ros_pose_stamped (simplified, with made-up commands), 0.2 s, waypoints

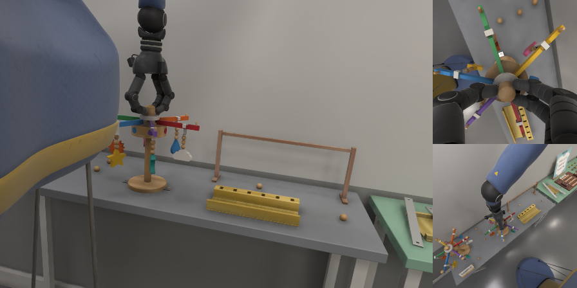R 656 7 231, 0 1 -100, 93 -36 0, 23, tips 0 -23 159, 15 22 160, -15 24 160. Base. Camera -210 -390 404, 94 20 -26, 23 -97 9
pose: {position: {x: 0.6558, y: 0.0066, z: 0.2311}, orientation: {x: -0.825, y: -0.565, z: -0.001, w: 0.002}}
gripper: {position: 0.0228}
thumb: {thumb_x: 0.0000, thumb_y: -0.0226, thumb_z: 0.1588}
index: {index_x: 0.0152, index_y: 0.0219, index_z: 0.1604}
middle: {middle_x: -0.0152, middle_y: 0.0237, middle_z: 0.1601}
base: {forward: 0.0000, left: 0.0000, turn_left: 0.000}

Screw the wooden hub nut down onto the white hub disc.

pose: {position: {x: 0.6563, y: 0.0074, z: 0.2309}, orientation: {x: -0.856, y: -0.517, z: 0.000, w: -0.001}}
gripper: {position: 0.0065}
thumb: {thumb_x: 0.0000, thumb_y: -0.0185, thumb_z: 0.1558}
index: {index_x: 0.0152, index_y: 0.0159, index_z: 0.1574}
middle: {middle_x: -0.0152, middle_y: 0.0175, middle_z: 0.1582}
